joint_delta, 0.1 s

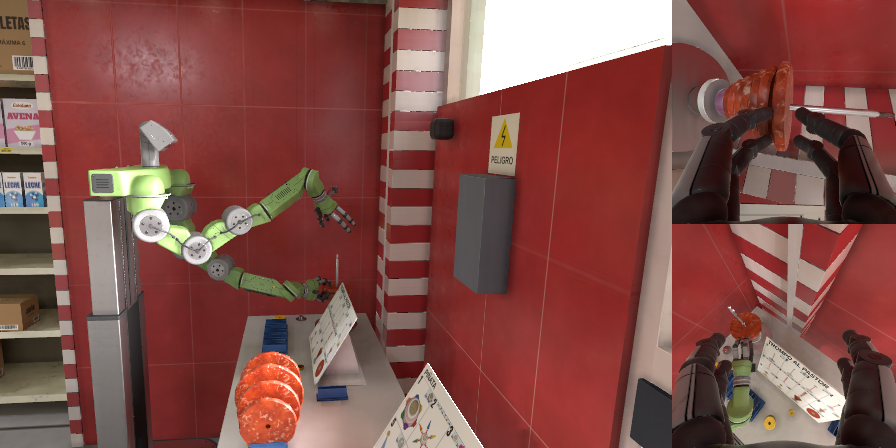R joints -18 56 54 14 46 -104 105, 740 79 554, 50 41 -76, 63 -78 0, 126, tips 18 -74 147, 18 74 147, -18 74 147, -18 -74 147. L joints -11 8 39 32 -66 -63 -69, 713 285 208, 69 69 -21, 16 13 98, 25, tips 19 19 146, 18 -21 147, -18 -22 147, -18 19 147. Torso joints 765. Base. Camera 538 -1669 864, 11 98 -17, 99 -11 1

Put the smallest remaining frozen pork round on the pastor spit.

R500499501500500500500500t500500500i500500500m500500500r500500500 L487479511512508484505498t500500501i500502500m500501500r500500500 B500500500
